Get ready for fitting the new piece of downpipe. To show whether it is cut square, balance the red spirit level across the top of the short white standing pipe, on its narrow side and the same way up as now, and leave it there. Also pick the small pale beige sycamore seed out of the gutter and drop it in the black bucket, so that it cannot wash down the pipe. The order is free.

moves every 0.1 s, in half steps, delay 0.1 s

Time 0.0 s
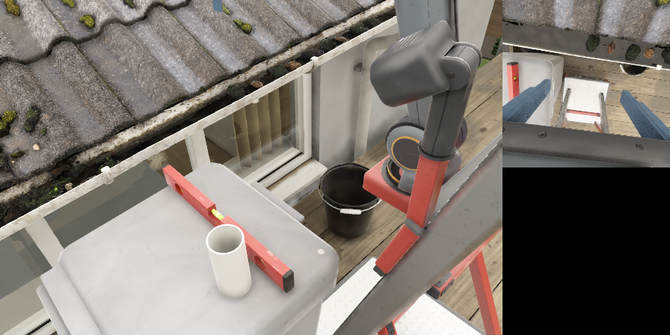C541 R487588508500600500576500565128e563531436

hold
R493502496
R482508490501496501491
R462516478501494504500
R444524465504490507483
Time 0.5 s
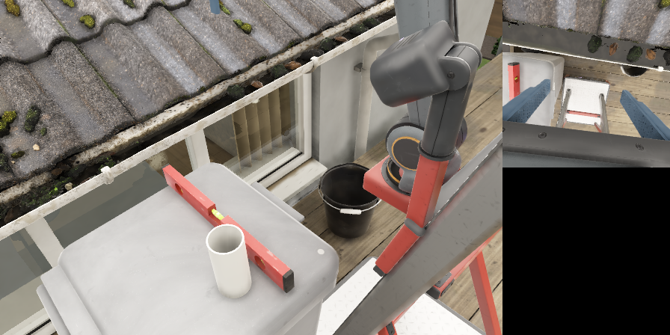C541 R485589506499600501575500566128e562531436

R426530454505488509500
R414534447507484510476
R407540445505484511500
R407540443505484511491
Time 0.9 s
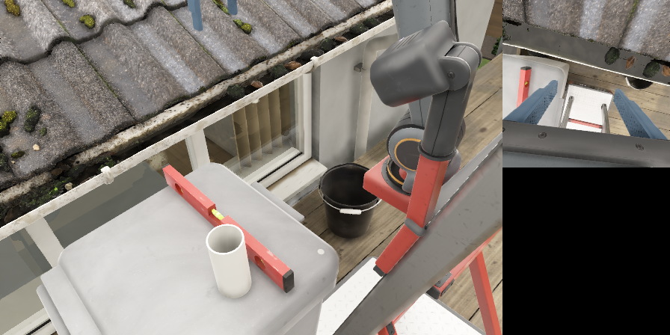C541 R469595497493600504568501573103e560532434

R408538444505484511500
R407538443505484511492
R407540443505484511500
R407538443505484511491
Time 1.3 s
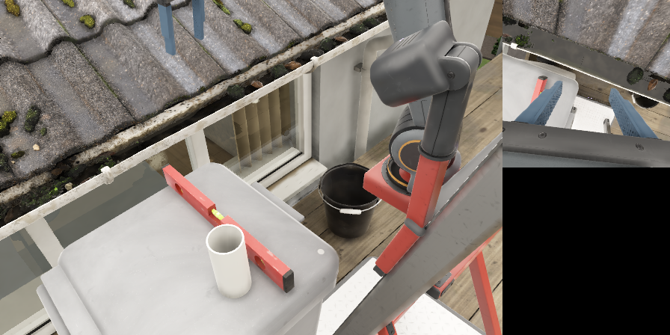C541 R450604485486599507560503580086e555532433

R407538443505484511500
R405538444505484511492
R407540443507484513500
R408538444507484513492
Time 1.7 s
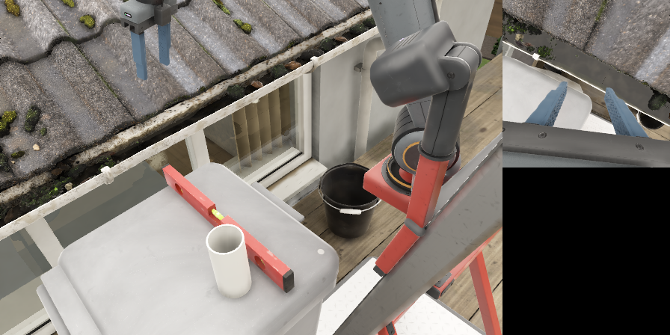C541 R431612472478597509550503587069e547535432

R407538443505482511500
R405538444505482511491
R407538443505484511500
R407536443507484513492
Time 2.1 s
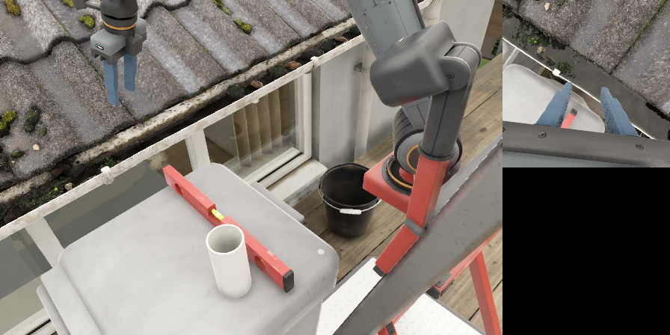C541 R412620460470595510539502592052e536538430

R405538444505484511500
R407538443505484511494
R414536447505484511500
R422532450505486511497
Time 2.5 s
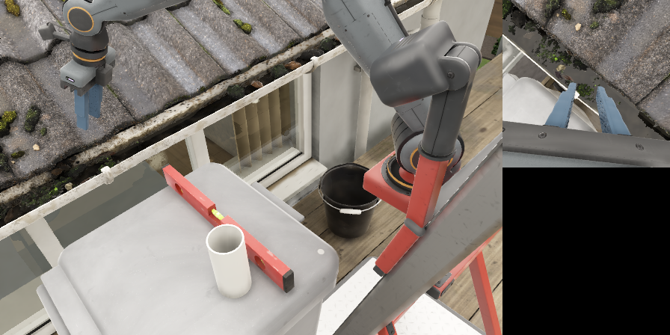C541 R392628448462592510528501596038e524545428

R437524463504488510500
R455518473501492507500
R476508487
R490502493500498503500
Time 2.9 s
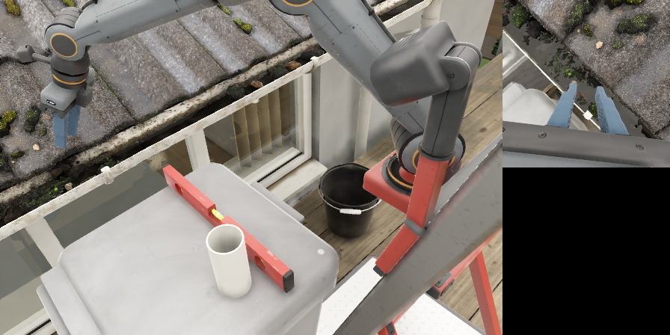C541 R381632441456589509521500598035e516550426

hold
R501498501
hold
hold
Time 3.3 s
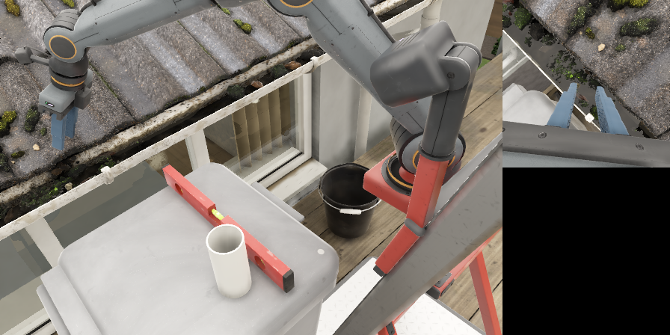C541 R380633440455589509520500598035e515550426

R496512496
R489526491
R478548482
R472562480
R474578478
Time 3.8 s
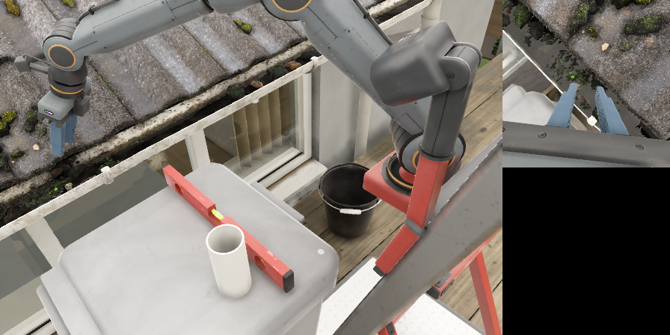C541 R377639438455589509520500598035e510554425

R481576483
R490560490
R497542497
R500518500
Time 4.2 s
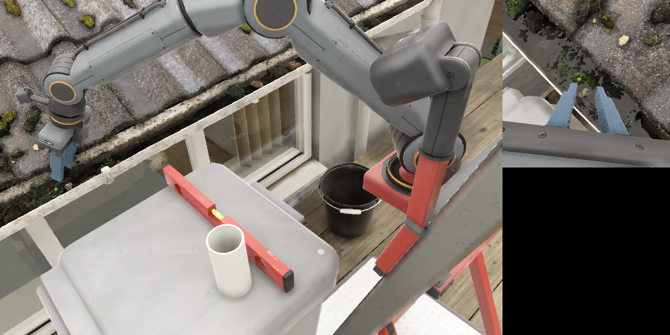C541 R374653435456589509520500598035e506558424

hold
R500500500
hold
hold
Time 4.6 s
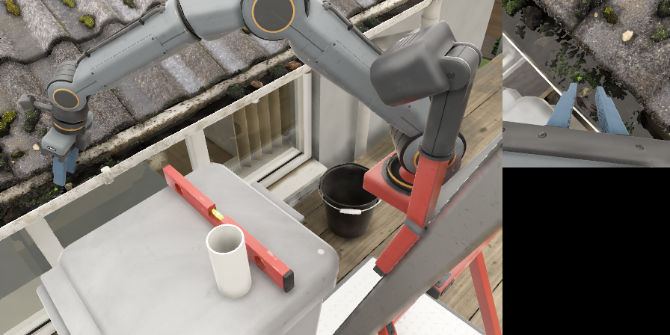C541 R374655435455589509520500598035e505559424

R500504500
R500508500
R500512500
R499510501
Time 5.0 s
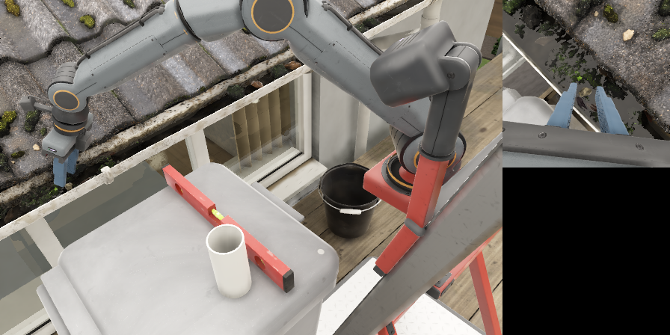C541 R373656435455589509520500598035e505559424

R497512500
R497510500
R499510499
R500510500
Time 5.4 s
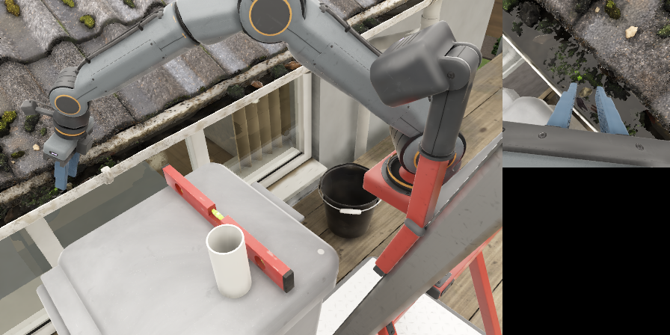C541 R373658435455589509520500598035e504560424

R500512500
R500512500
R497512500
R497510500
